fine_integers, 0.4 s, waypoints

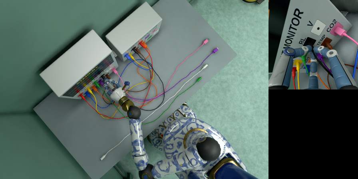R 662 158 111, 95 0 -31, -31 1 -95, 2, tips 0 -13 144, 5 5 146, -5 5 145. Base. Camera 453 126 1274, 6 -5 -100, -66 -75 0
66235,15753,11079,-14297,14393,-10387,198,0,-1255,14438,475,545,14588,-528,490,14543,0,0,0

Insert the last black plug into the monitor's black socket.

65897,15757,11378,-14331,14438,-10379,3100,0,-2357,14680,2066,1158,14656,-2067,1115,14624,26,-3,-4
